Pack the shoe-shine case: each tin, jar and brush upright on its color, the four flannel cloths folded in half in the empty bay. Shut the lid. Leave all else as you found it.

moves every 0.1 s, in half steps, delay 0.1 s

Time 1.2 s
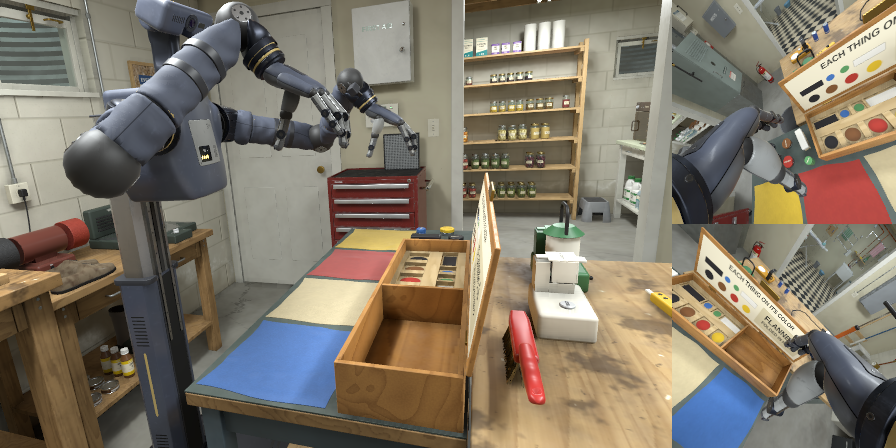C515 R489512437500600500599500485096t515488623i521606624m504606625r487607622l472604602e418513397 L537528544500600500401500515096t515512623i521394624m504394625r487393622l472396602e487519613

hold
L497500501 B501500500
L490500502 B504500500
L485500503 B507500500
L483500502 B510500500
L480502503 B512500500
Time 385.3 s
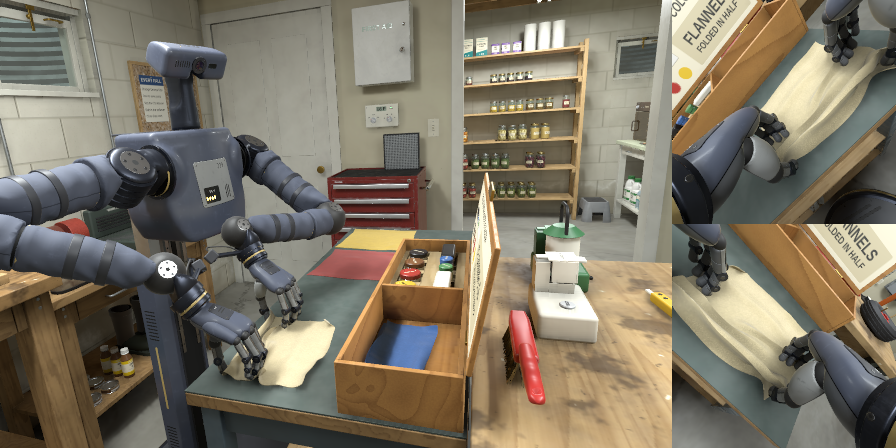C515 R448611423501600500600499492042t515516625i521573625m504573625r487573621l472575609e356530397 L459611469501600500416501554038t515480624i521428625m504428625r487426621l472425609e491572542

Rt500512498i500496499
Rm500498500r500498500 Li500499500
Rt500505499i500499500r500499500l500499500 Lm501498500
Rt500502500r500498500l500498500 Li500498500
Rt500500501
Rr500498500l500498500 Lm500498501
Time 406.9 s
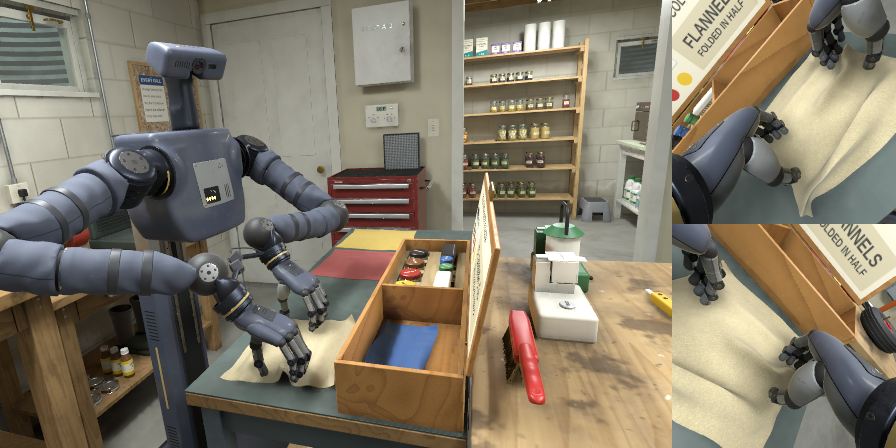C515 R468611419502600500600498492044t515514624i521573625m504574625r487574622l472575609e370544395 L474611463502600499415502553053t514491625i521423626m504424626r487423622l472423609e494572546

R511506497t501521497i500491498m500496499r500495500 L514506496t501485499i500506499m500503499r500504500l500503500
R511508497t502535491i499485496m500493498r500496500l500497500 L514506496t500501500i500504500m500504500r500503500l500503500
Rt503539488i499484495m500491497r500497500l500498500 L513504498i500506500r500504500
Rt502524492i499488497m500491498r500495500l500495500 L511504497i500504500m500504500
Rt500503501i500496500m500494500r500493500l500493500 L510504498t500481499i500505499m500501499r500503500l500502500
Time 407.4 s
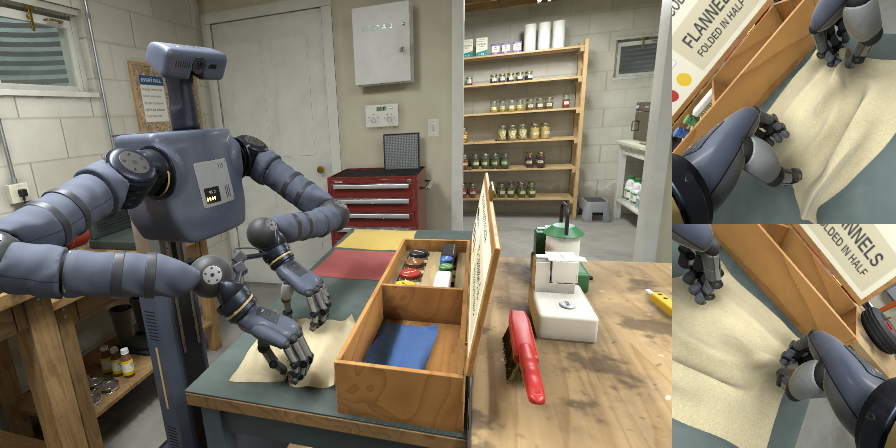C515 R470612419502600500600498492003t517544617i520559622m504566623r488567622l473569609e371545395 L476611462501600499415502553052t516496625i521430626m504429626r487430622l472428609e495571546

R498504499t499495503i500499501m500496501r500494500 L507504499t499496500i500501500m500501500r500501500l500501500
R498506499t499493504r500494500l500494500 L509504500t500494500i500503500m500502500r500503500l500503500
R500508500t499493503i500500501m500497501r500495500l500496500 L510506498t501482498i500512498m500509499r500508500l500509500
Rt500493503l500497500 L510506498t499489500i500499500m500501500r500499500l500499500
R496510500t500493502i501502501l500498500 L510506498t499489500i500501500m500501500r500501500l500501500
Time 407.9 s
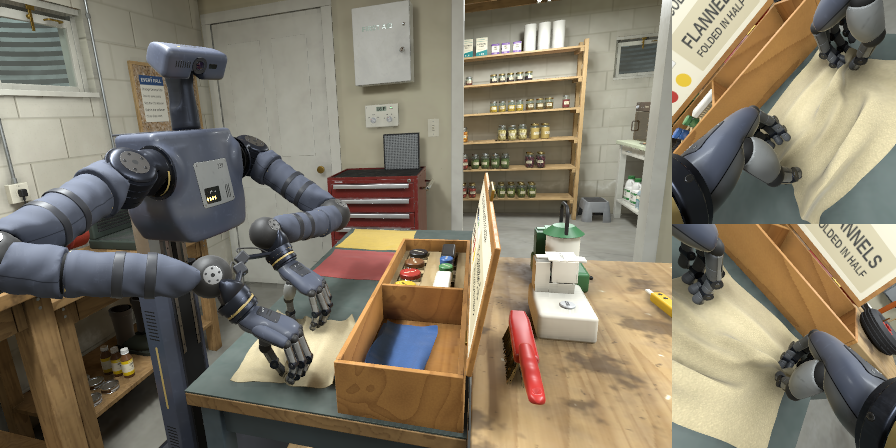C515 R471612419503600499600497493007t516539621i520558624m504563624r487559622l472561609e371545395 L477611462501600499415502553038t516489625i521438624m504435625r487435622l472434609e495571547

Ri501501501r500498500l500498500 Lt501478496i500508498m500505499r500506500l500505500
R496510498t499494502l500498500 Lt502466492i499517495m500510497
Rt499494502i500501501 L507506499t502470493i499514496l501507500
Rt499494502 Lt500489497i500506499m500506499r500506500l501507500
Rr500499500l500499500 Lt499503501i500502501m500503501r500506500l500506500
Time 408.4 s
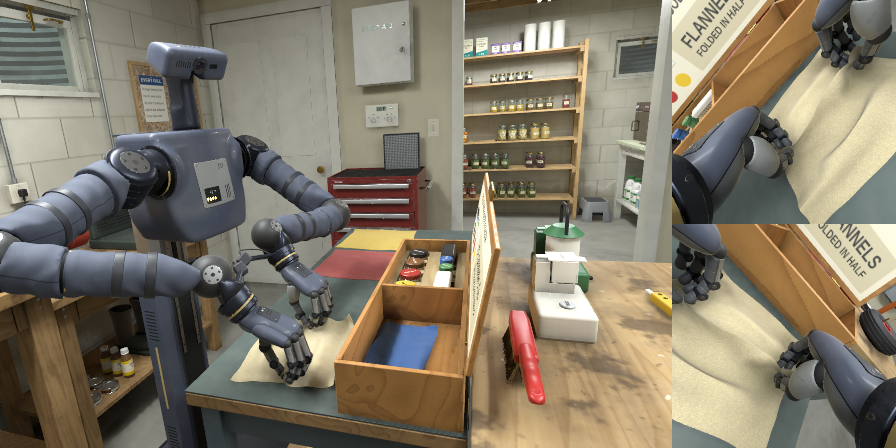C515 R471612419503600499600497493009t516537622i521558625m504562625r487556622l472558609e371545395 L478612462502600499415502553002t517462620i520448622m504443622r487442622l473440609e495571547

Lt499505502i500501501m500502502r500506500l500506500
Lt499506502i500501501m500502501r500505499l500505500
Lt500505502i500501501m500502501r500505499l500504500
Lm500502501l500504500
Lt500503501i500501501r500503500
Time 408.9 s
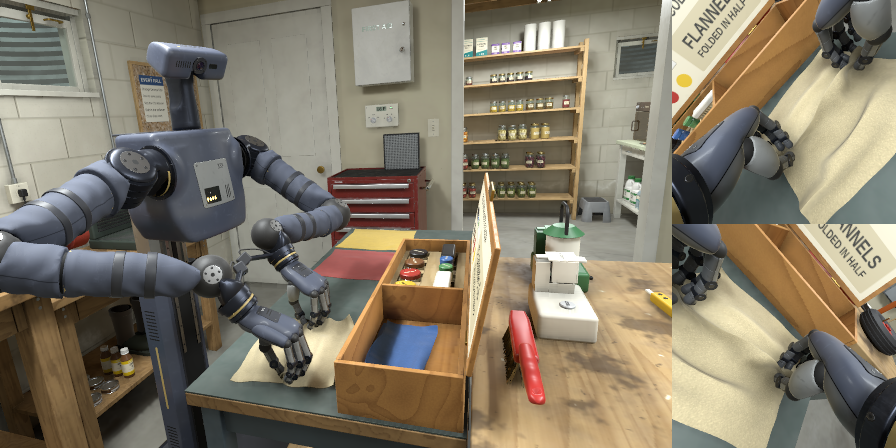C515 R471612419503600499600497493009t516537622i521558625m504562625r487555622l472557609e371545395 L479612462502600499415503553006t516469623i521449624m504445625r487451621l472449610e495571547

Rt499493502 Lm500502500r500502500l500502500
Lm500502500
R496510500t500498501i500499500m500497500 Lt500497500i500503500m500504500
R498508499t501509497i500494498m500494499 L501502498t501485496i500509497m501507498
R498504499t502520491i499488495m500491497 L504500497t503474490i499515493m501510496
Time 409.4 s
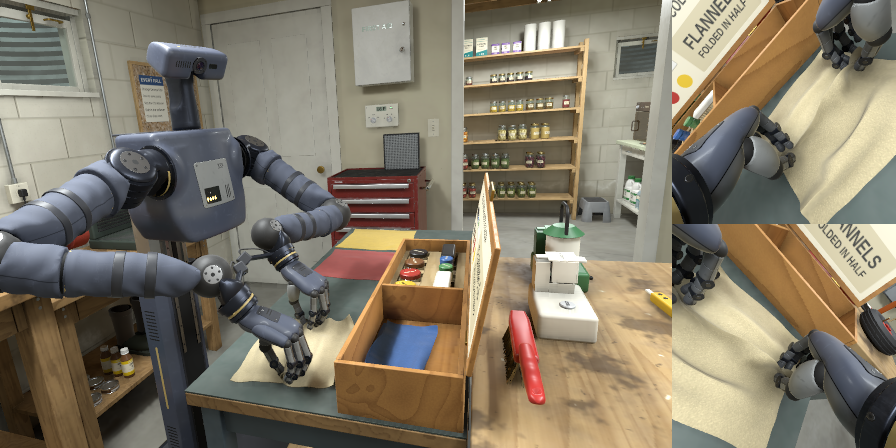C515 R471612419503600499600497493007t516537622i521557624m504562625r487555622l472557609e371545395 L479611462503600499415503553002t516466623i521452625m504448625r487453621l472450610e495571547

R498502499t503527487i499485493m500489496r500499500l500499500 L504500497t503470487i498517492m501511495
R500498500i499486494 L504498497i498518492
Rr500498500l500498500 L503496499t504471487i499519491m500507497
Rt503523489i500484494m501494498 Lt504470486i498521490m500508497
R500498500i500483493r500498500l500498500 Lm501508497
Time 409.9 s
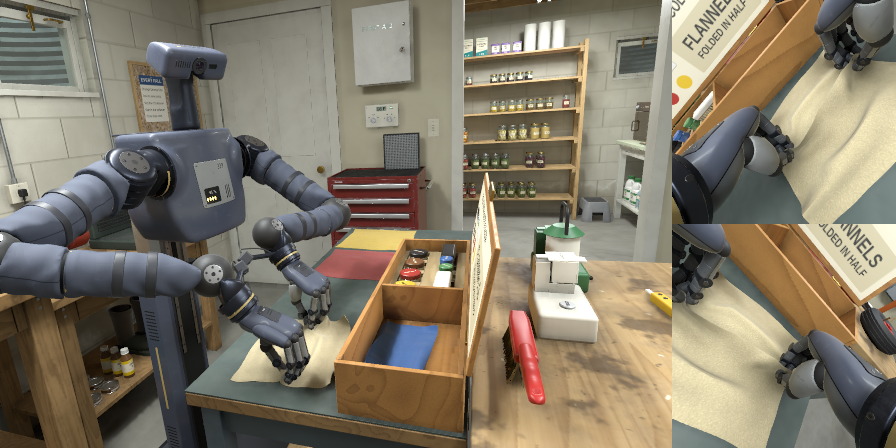C515 R471612418502600500600498492000t516542621i520556624m504555623r488554622l472556609e371545395 L480611461502600499415503553000t515464623i521451625m504454623r487453621l472450610e495570547

Rt503524488i499482493m501493498r500498500l500498500 Lt504469486m502508497
R500498500r500498500l500498500 Lt504469485
Rt502525488i498482493r500498500
Rt503525487i500481492m500493497r500498500l501498500 L500500500t504468485
Rt503526487i500480492
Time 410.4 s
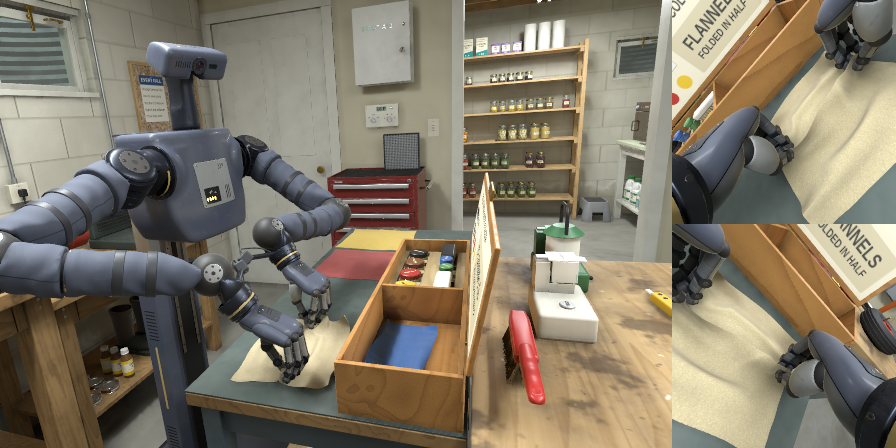C515 R471611418502600500600498492000t516543622i521556625m505553624r487551622l472553609e371545395 L480611461502600499415503553000t515463623i521451625m503456624r487453621l472450610e495570547

Rm500492497r500498500l500498500
hold
Rt504527486i503479491l500499500
Rm501493497r500499500
Rl500499500 L500498500
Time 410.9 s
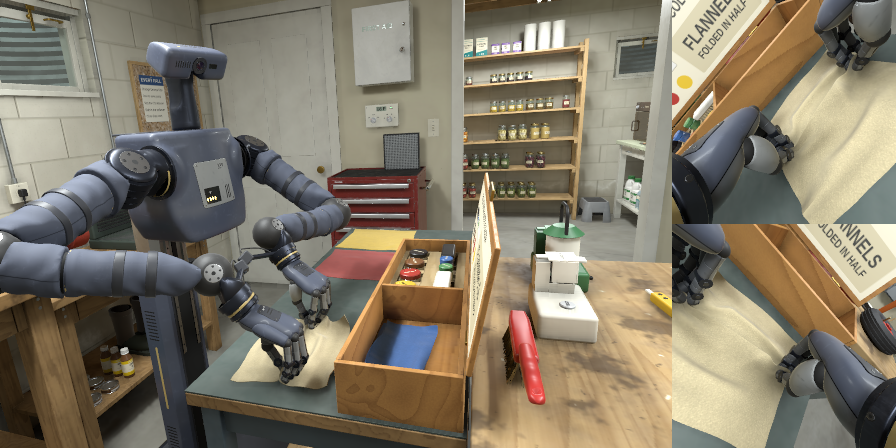C515 R471611418502600500600498492000t516543622i518555626m504552624r487549622l472551609e371545395 L480611461502600499415503553000t516463623i521450625m503455624r487453621l472450610e495570547

R500498500i501479491m501493497l500499500 L500496500
R500494500 L500494500
R500490500r500499500 L500490500
R500486500t502527485i498478490m500492496l500499500 L499486502
R500484500 L499484502
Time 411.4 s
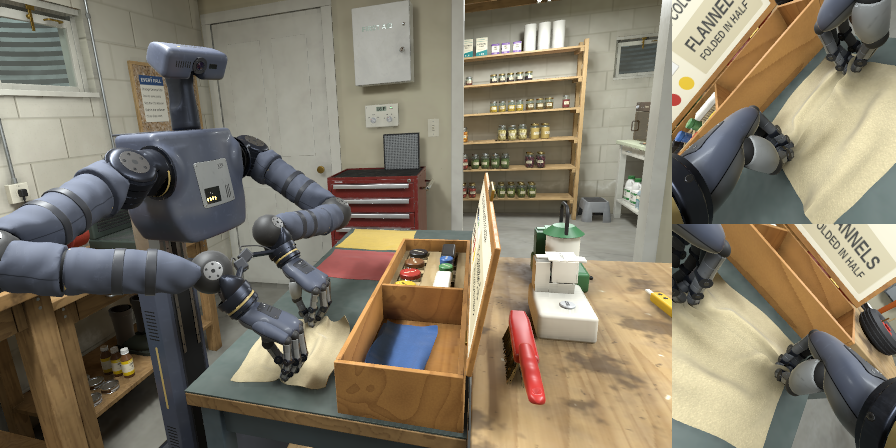C515 R471609418502600500600498492000t517544622i522556626m505552624r487548622l472550609e371544394 L480609461502600499415502553000t516463623i521450626m503455624r487453621l472450610e496570546

R500482500 L500482500
R500480500 L500482500
R499480502 L500482500
R499482502i500477490 L500480500
R500482500 L500480500
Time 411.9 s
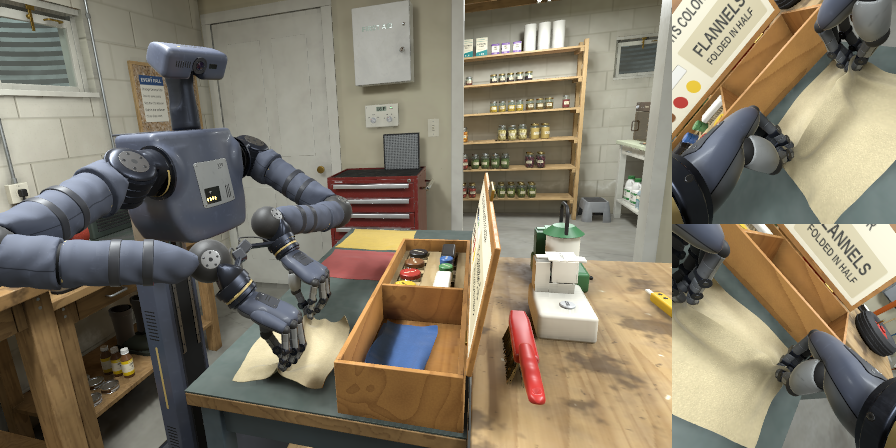C515 R471605418502600500600498492000t516544622i519556626m504551624r487547622l472549609e370543394 L480604461502600499415503553000t516462623i521450626m503455624r487453621l472450610e496568546

R500480500 L500482500
R500480500t502528485 L500482500
R500484500 L500484500
R500488500 L500488500
R500490500m501492496 L500490500
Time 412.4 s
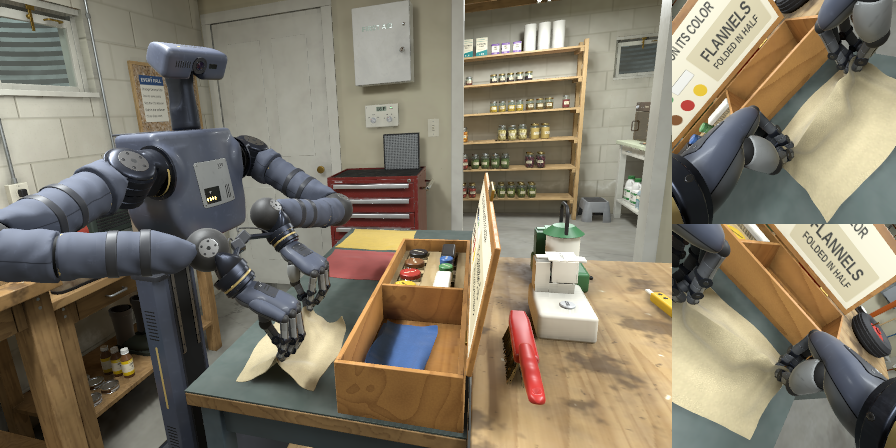C515 R471600418502600500600498492000t517544622i521555626m504551624r487547622l472549609e370541394 L480599461502600499415503553000t516462623i521450626m503455624r487453621l472450610e497566545

hold
R502498501t502528485 L499498502
hold
hold
hold
R500494500 L500494500e505490498
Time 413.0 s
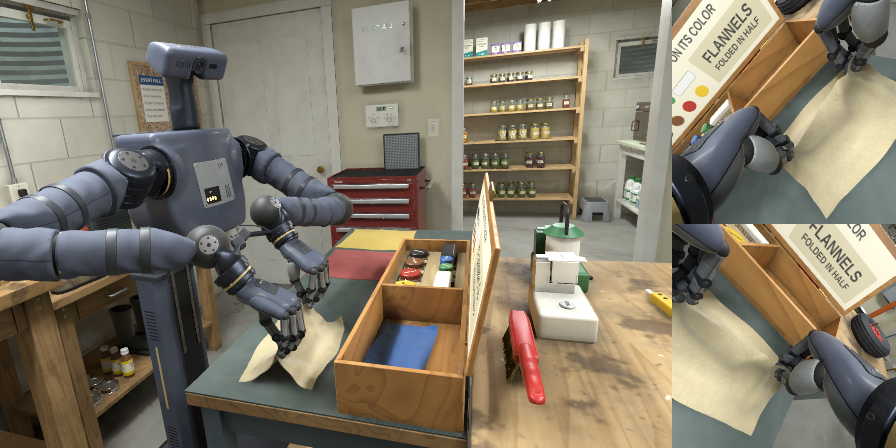C515 R471599418502600500600498492000t517544622i521556626m505551624r487547622l472549609e370541394 L480598461502600499415503553000t516462623i521450626m503455624r487453621l472450610e497566544

R500486500 L503486499
R501476498499500497500 L504476500
R501470498 L503468499498500499500
R501462498 L505460498499502497500
R502454496499500497500 L509456496499502497500
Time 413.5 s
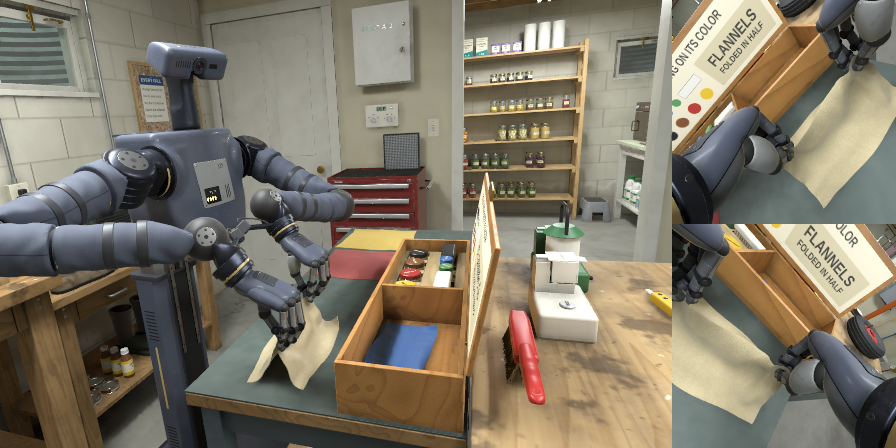C515 R471594418503600499600497492000t517544622i521556626m505551624r487547622l472549609e369539394 L480594461503600498415503553000t516462623i521450626m503455624r487453621l472450610e498563544

R505452496 L514456496
R510454494501500498500 L516456495499500497500e515458492
R514456494499500497500 L519458494e522444496
R518456492498502495500 L523458492499502497500e522440498
R520460493 L525460491498502495500e520444501
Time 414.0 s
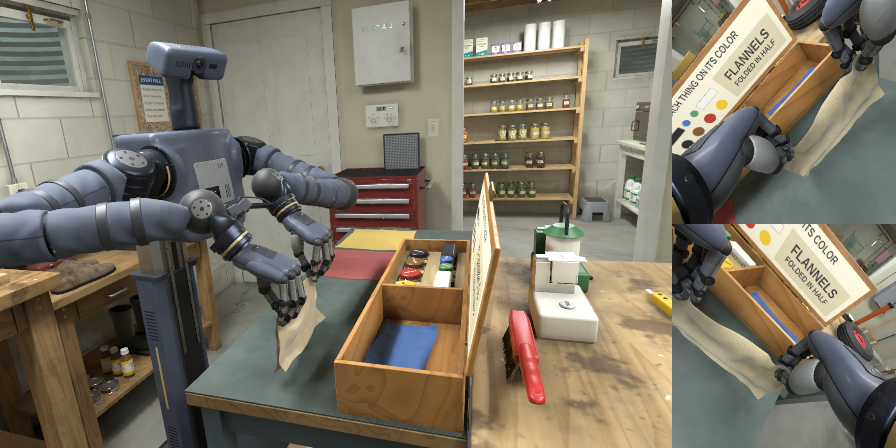C515 R473581417506600499600494492000t517544622i521556626m505551624r487547622l472549609e370537393 L484582460505600498416505554000t516462623i521450626m503455624r487453621l472450610e502554542

R523460492499502497500 L527462492498502495500e513454500
R523462492497502496500 L527464492499502497500
R523464492497502496500 L528462490499502497500
R524464493497502496500 L528462490500502496500
R523464492497502496500 L528464490500502496500
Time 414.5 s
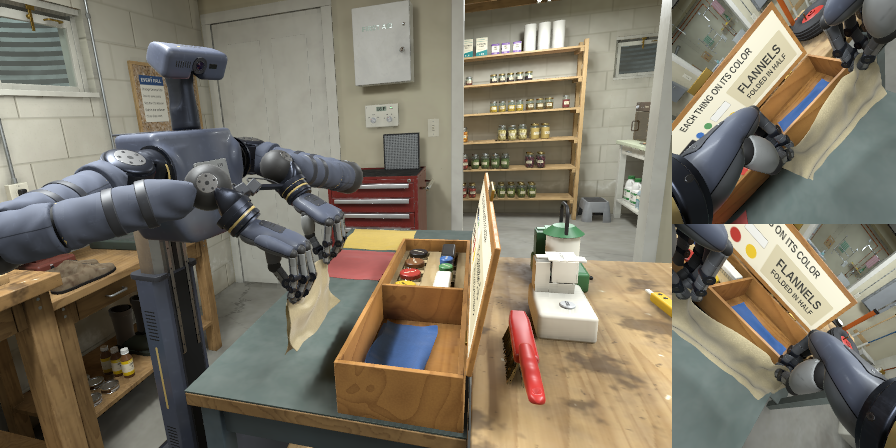C515 R480570414510600497599490490000t517544622i521556626m505551624r487547622l472549609e376538392 L492570457509600497417509555000t516462623i521450626m503455624r487453621l472450610e506541542

R523464492500502496500 L528464490497502496500
R523466492500504496500 L527464492497502496500
R519470494 L524468493500502496500
R516472495497502496500 L520472493500502496500
R512480495 L514480494
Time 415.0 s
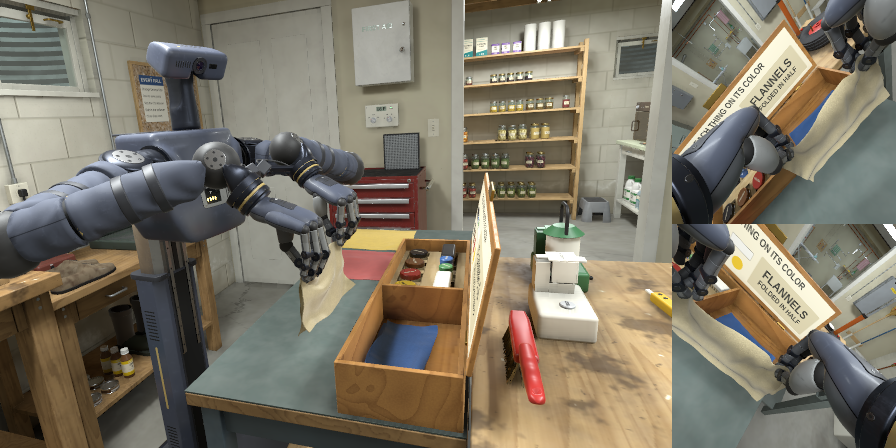C515 R486561412513599496598487488000t517544622i521556626m505551624r487547622l472549609e383538392 L500561454513599496419513557000t516462623i521450626m503455624r487453621l472450610e506536542

R506488497 L508486498
R503494499 L504494500
hold
hold
hold
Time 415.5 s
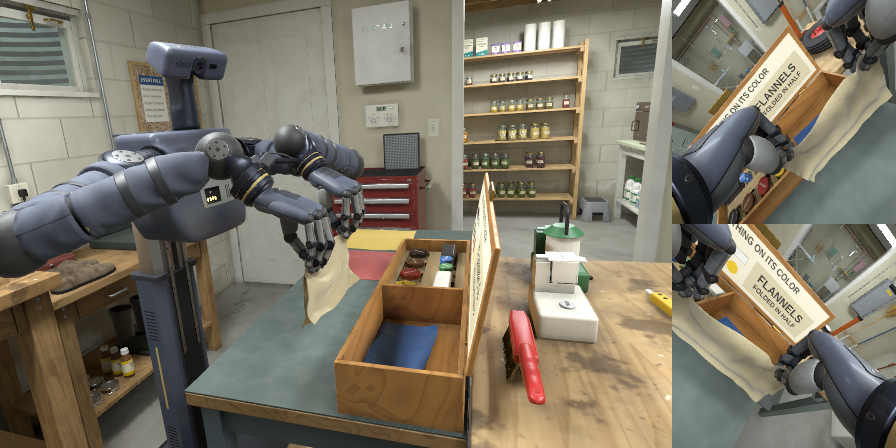C515 R487558411514599495598486488000t517544622i521556626m505551624r487547622l472549609e384538392 L502558454513599496419513557000t516462623i521450626m503455624r487453621l472450610e507535542

R500500500
hold
hold
hold
hold
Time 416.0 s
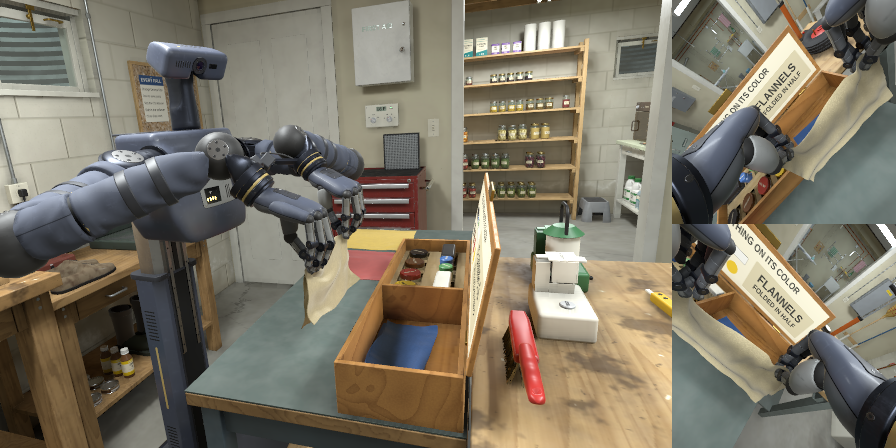C515 R487558411514599495598486488000t517544622i521556626m505551624r487547622l472549609e384538392 L502558454513599496419513557000t516462623i521450626m503455624r487453621l472450610e507535542

R500502500 L500502500
R500506500 L500506500
R500512500 L500512500
R500518500 L500518500
R500522500 L500522500499500497500
R500524500499500497500 L502524501e502506505
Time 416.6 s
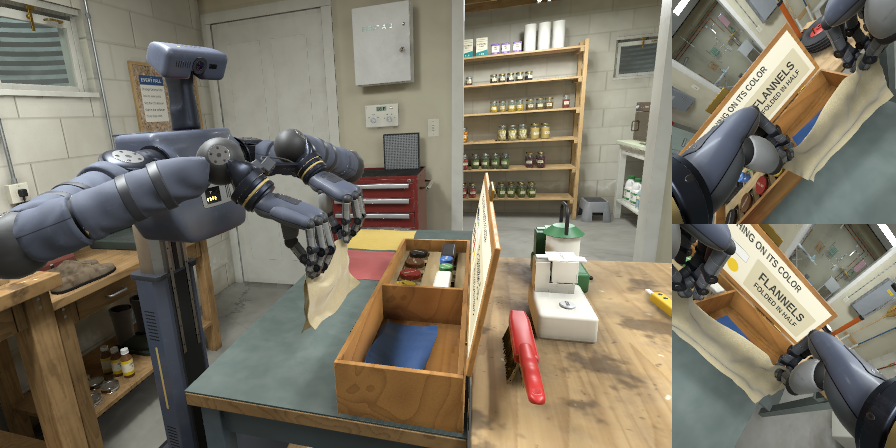C515 R488562411513599495598486488000t517544622i521556626m505551624r487547622l472549609e383539392 L502562453514599496419513557000t516462623i521450626m503455624r487453621l472450610e506537542

R500524500 L501526503
R502524501 L499524502498502499500
R502526501499500497500 L500526500
R500526500 L500526500
R501526498 L503526499501500498500
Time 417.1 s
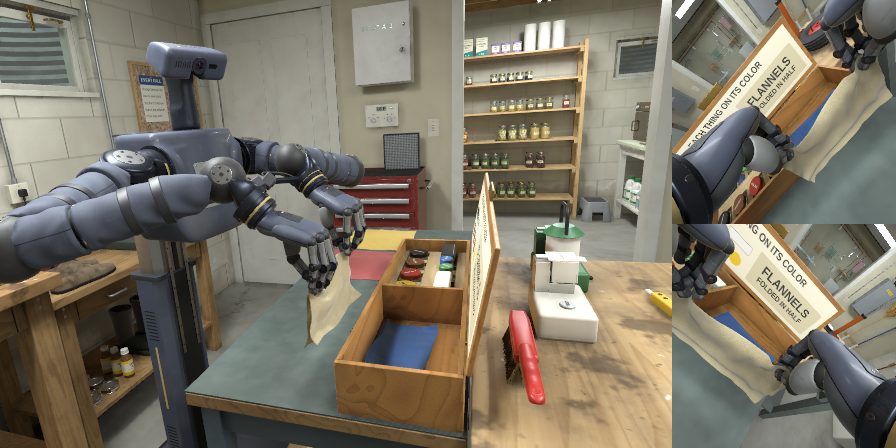C515 R488568411515599495598484488000t517544622i521556626m505551624r487547622l472549609e381540392 L502568454515599495420515558000t516462623i521450626m503455624r487453621l472450610e507540544

R505524498 L505524498499500497500
R510522498499500497500 L508522498
R514520496 L514520496
R519516494 L519516494499500497500
R522512493 L522512493
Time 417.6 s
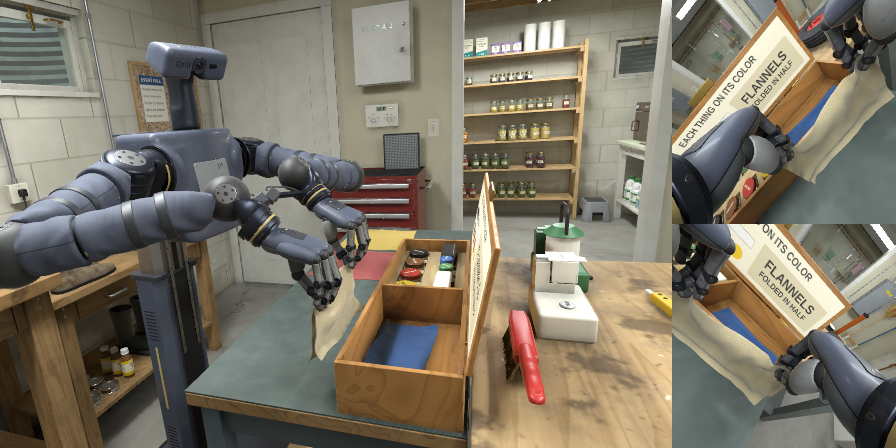C515 R490575410517598495598483488000t517544622i521556626m505551624r487547622l472549609e382543393 L504575453516599494420517558000t516462623i521450626m503455624r487453621l472450610e506544545

R522510493499500497500 L523510494
R522506493 L523508494
R523506494 L522506493499500497500
R524506493 L524506493e502494501
R523508492499500497500 L524508493
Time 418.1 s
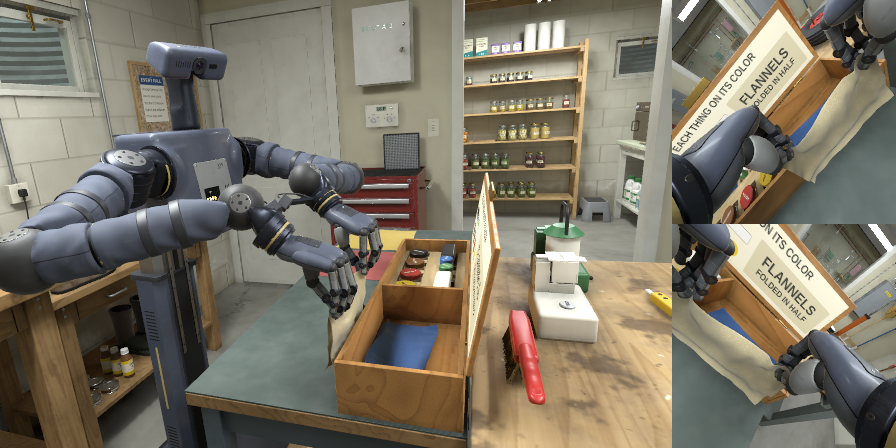C515 R497577408518598494598482488000t517544622i521556626m505551624r487547622l472549609e388546394 L511577451518598494420518558000t516462623i521450626m503455624r487453621l472450610e506544545

R523506492 L524506493498500499500
R523506492 L522506493
R524506493499502497500 L522506493499500497500
R521506495 L522506493
R516506495 L517506493
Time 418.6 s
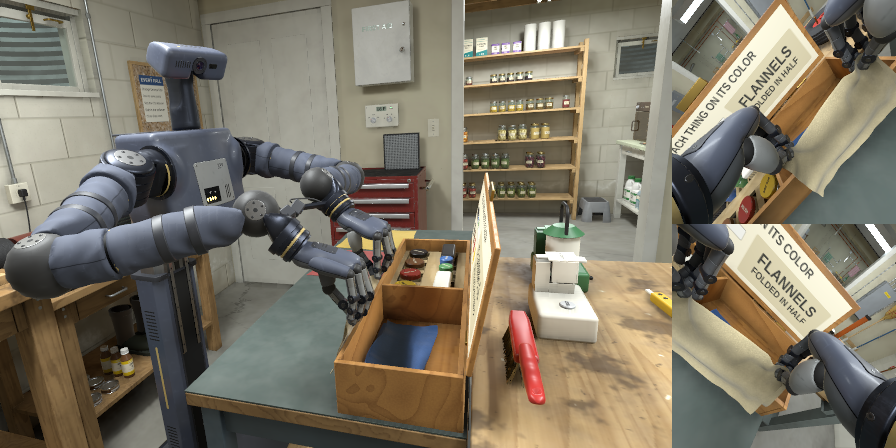C515 R503579406519598494597480488000t517544622i521556626m505551624r487547622l472549609e392548394 L517579449519598494421519558000t516462623i521450626m503455624r487453621l472450610e506544545

R512502495 L511502497
R508502498 L507500499
L503500499
hold
L500500500
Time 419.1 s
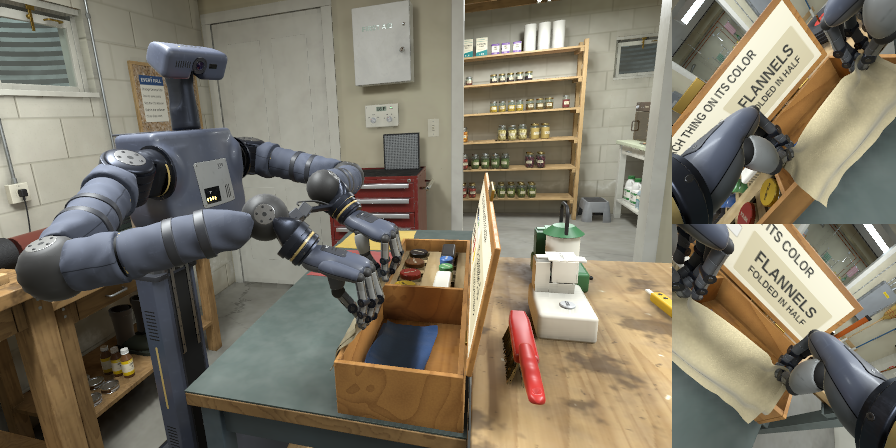C515 R506580405520598494597480488000t517544622i521556626m505551624r487547622l472549609e395549395 L520580447519598494421519558000t516462623i521450626m503455624r487453621l472450610e506544545

hold
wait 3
R501500498 L502502501
R503502499 L503504499
R505504498 L505506498
R508508498 L508506498
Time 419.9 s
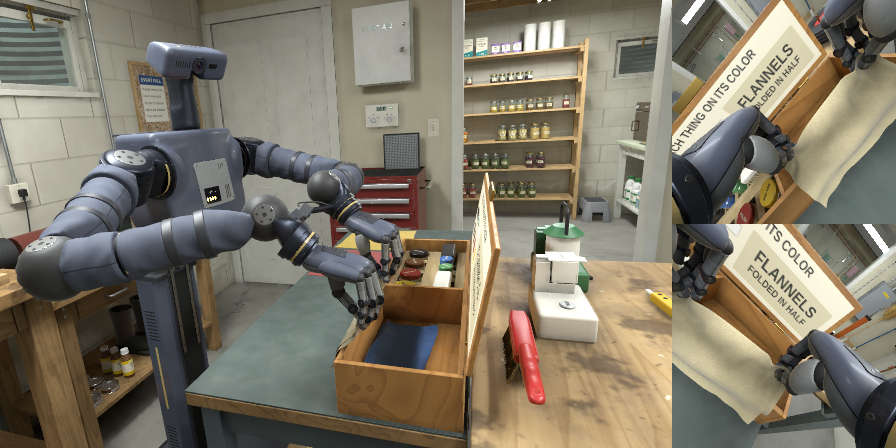C515 R506580405520598494597480488000t517544622i521556626m505551624r487547622l472549609e395549395 L520581447519598494421520558000t516462623i521450626m503455624r487453621l472450610e506545545

R510510498 L510508498
R510512498 L511510497
R511512497 L511512497498498499500
R511512497 L511512497
R511510497498498499500 L511512497
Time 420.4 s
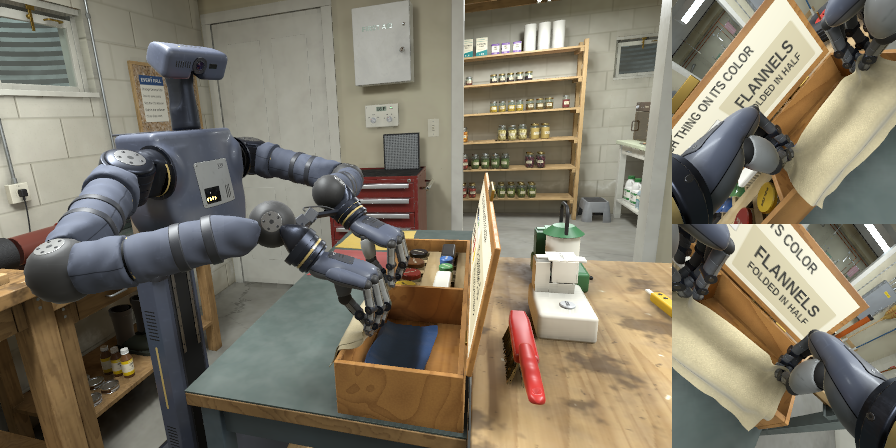C515 R509584404520598494597480488000t517544622i521556626m505551624r487547622l472549609e398551396 L523583446520598493420520557000t516462623i521450626m503455624r487453621l472450610e506546544

R511510497 L511512497
R511512497 L511512497
R511512497 L511512497
R511512497 L511512497
R511512497 L511512497
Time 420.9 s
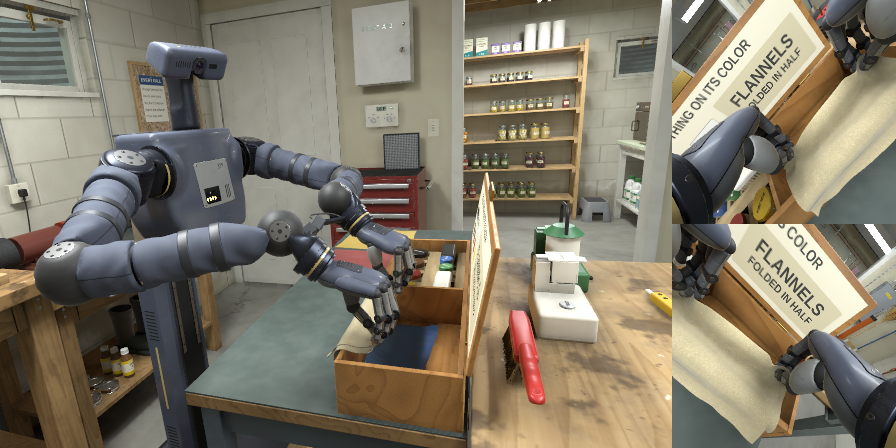C515 R512587403520598493597480489000t517544622i521556626m505551624r487547622l472549609e399552396 L526587446520598493420520557000t516462623i521450626m503455624r487453621l472450610e505547544

R509512496 L510512498
R509512496 L510512498
R510512498 L509512496
R511512497 L509514496e499498497
R509512496 L510514498
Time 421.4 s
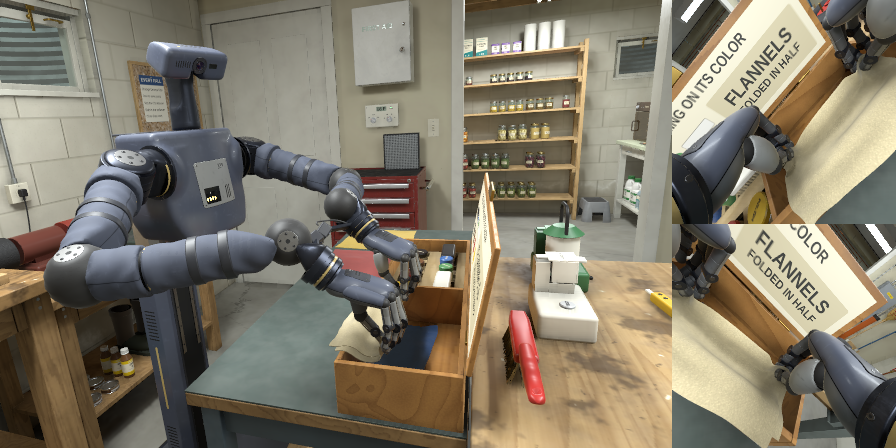C515 R515590402520598493597479489000t517544622i521556626m505551624r487547622l472549609e402553397 L529590444520598493420520557000t516462623i521450626m503455624r487453621l472450610e504549543

R510512498 L510512498
R510514498 L510512498
R508514498 L510512498
R506512497 L508512498
R507508499 L506510497
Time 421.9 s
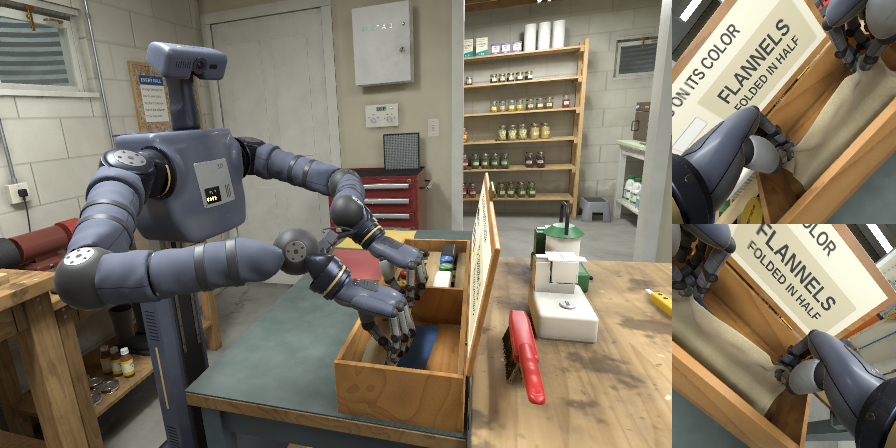C515 R517594401520598493597480489000t517544622i521555626m505551624r487547622l472549609e405555399 L532594444520598493420520557000t516462623i521450626m503455624r487453621l472450610e504550543

R505506498 L505506498
R503504499 L503504499
hold
R500500500
hold
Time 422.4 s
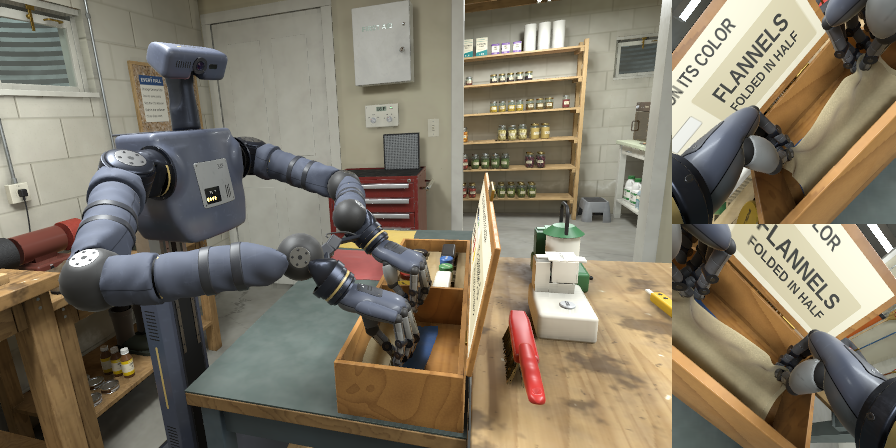C515 R518596400520598493597479489000t517544622i521555626m505551624r487547622l472549609e405556399 L533596443520598493420520557000t516462623i521450626m503455624r487453621l472450610e503550542

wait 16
R502500501 L502500501
R503502499 L504502500
R505504498 L505504498
R508506498 L505506498
R511508497 L508508498
R511510497 L511510497
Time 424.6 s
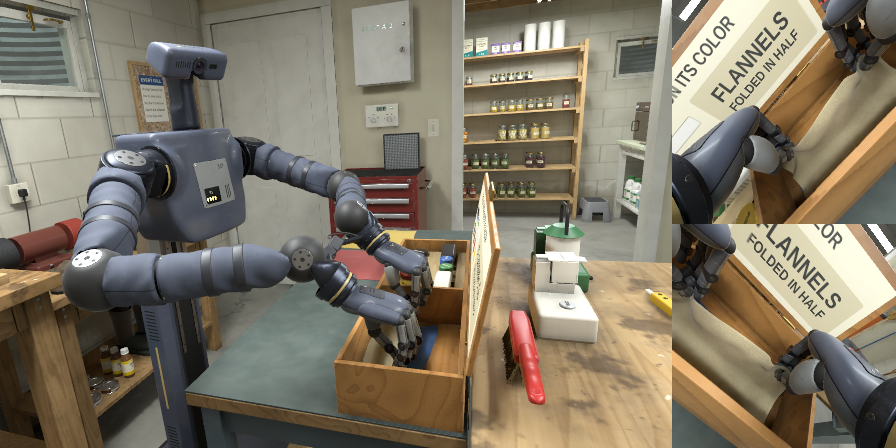C515 R520597400520598493597479488000t517544622i521555626m505551624r487547622l472549609e407556400 L534597443520598493420520557000t516462623i521450626m503455624r487453621l472450610e503550542

R510510498 L511510497
R511508497 L511510497502500501500
R511510497 L511510497
R511510497502502501500 L510510498
R510510498 L510512498
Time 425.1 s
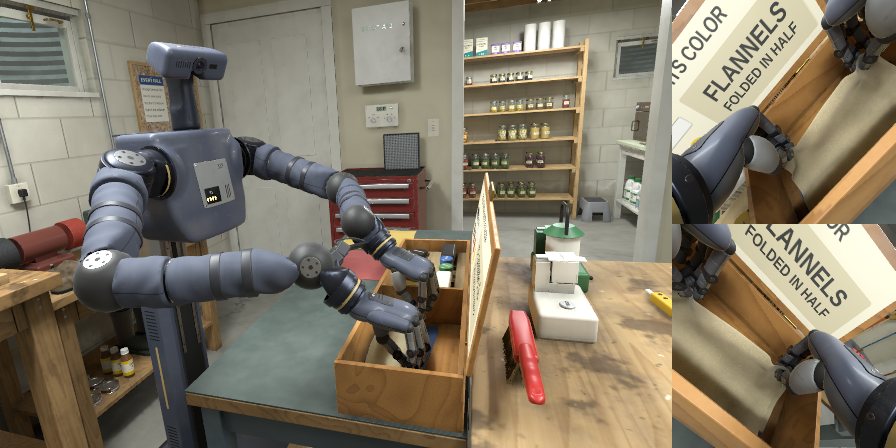C515 R523599399520598493597479488000t517544622i521555626m505551624r487547622l472549609e410557401 L537599442519598494420519557000t516462623i521450626m503455624r487453621l472450610e502551540

R508510498 L510512498
R508512498 L509510496
R509512496 L509510496
R508510498 L508510498
R508508498 L507508499
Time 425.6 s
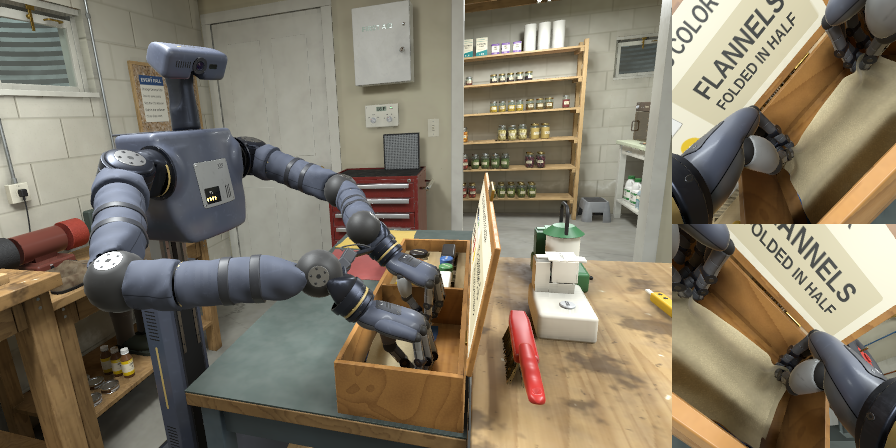C515 R526603398519598494597480488000t517544622i521555626m505551624r487547622l472549609e413558403 L540603441519598494420519557000t516462623i521450626m503455624r487453621l472450610e501552538

R505506498 L504506500
L503504499
R502502501
L500500500
R500500500
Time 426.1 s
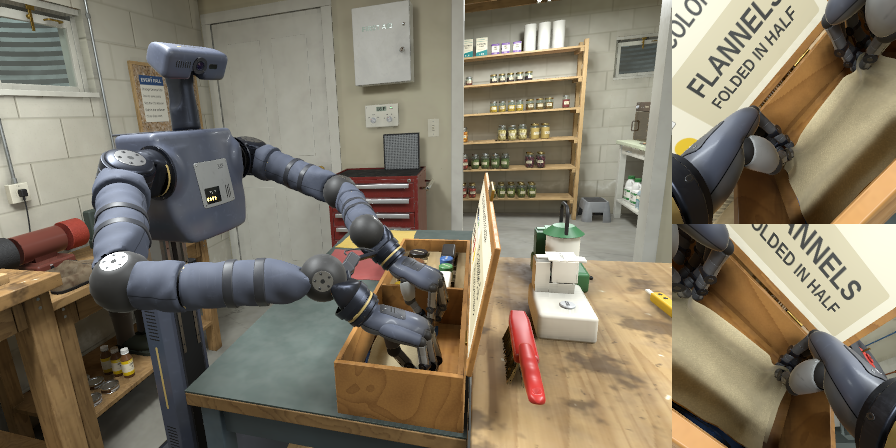C515 R527604398519598494597480488000t517544622i521555626m505551624r487547622l472549609e414559403 L541604441519598494420519557000t516462623i521450626m503455624r487453621l472450610e500553538

hold
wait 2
Rt502525487i498480491m500494496r500501500l500501500 Lt503473487i498519491m502505496r500499501l500499500
Rt500510495i499491496m499502499r500508500l499506501 Lt501487495i500506497m501496499r500492501l498493501
Rt498492501i499507500m499511501r500515500l499514501 Lt500503500i500491500m500487501r500488501l500486500
Rt497485502i499512500m499513501r500516500l500514500 Lt499510502i499486500m500485501r500485500l501484500
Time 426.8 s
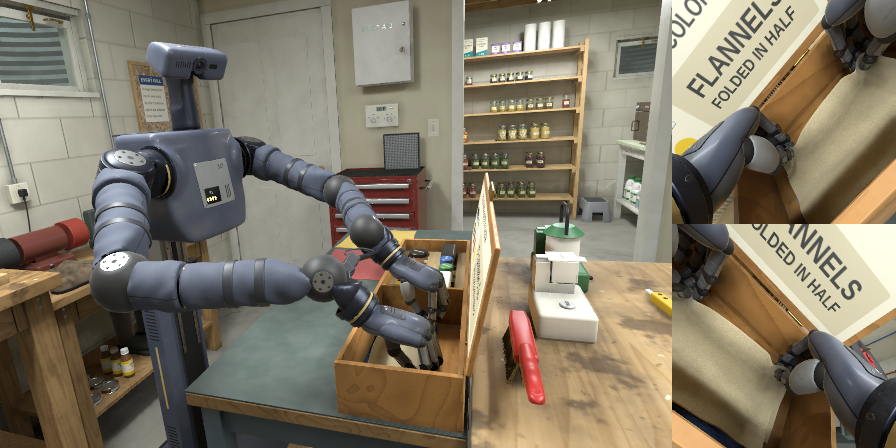C515 R527604398519598494597480488000t518543622i522556626m504553624r487551622l471552610e414559403 L541604441519598494420519557000t516461623i522448626m504452624r487449622l471447610e500553538

Rt497483502i499510499m500513501l501510500 Lt499513502i499486499m501486500r500489500
Rt499489501i500506499m500506500r500506500l501507499 Lt499509501m501490500r500493499l501494499
Rt500496500i500500499m500502500r500502500 Li500497500
Rm500499500
Rt500501500 L500500500
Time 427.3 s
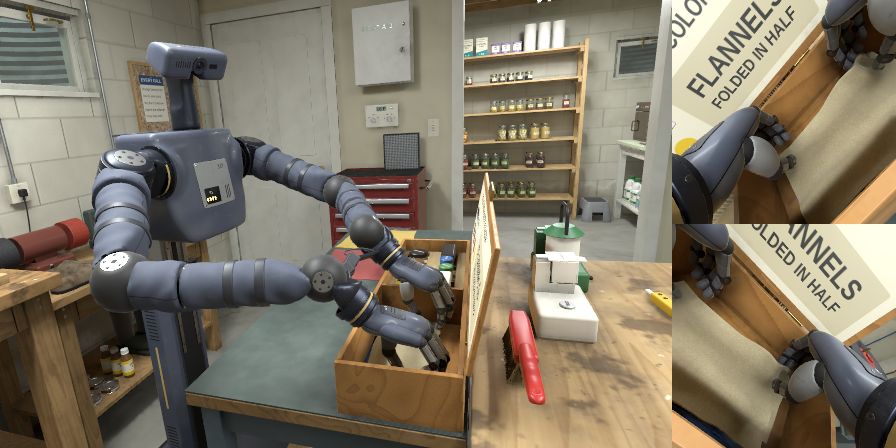C515 R527604398519598494597480488023t515528624i521565625m504566625r487566622l472567609e414559403 L541604441519598494420519557023t515472624i521434625m504434625r487435621l473432609e500553538

R500502500 L500502500
R500504500 L500502500
R502504501498498499500 L500504500t500499500
R502502501
R500502500 L500502500
R500502500 L500502500
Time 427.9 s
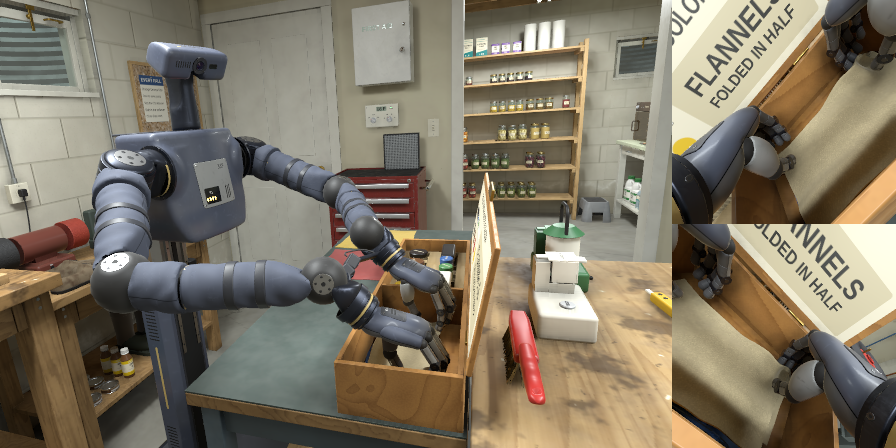C515 R527605398520598493597479488022t515528624i521565625m504565625r487566622l472568609e414559403 L541605441519598494420519557022t515472624i521434625m504434625r487434621l473432609e500553538

R500502500 L500504500
R500502500
L502502501499500497500
hold
L500500500500500500500
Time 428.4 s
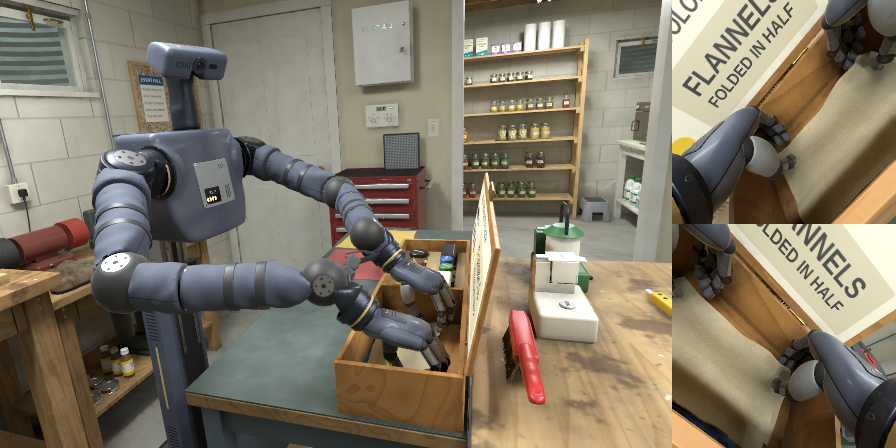C515 R527605398520598493597479488022t515528624i521565625m504565625r487566622l472568609e414559403 L541605441520598494420520557022t515471624i521434625m504434625r487434621l473432609e500554538

R500500500
hold
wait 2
R502496501 L502496501
R502492501 L502492501
R503488499 L503488499
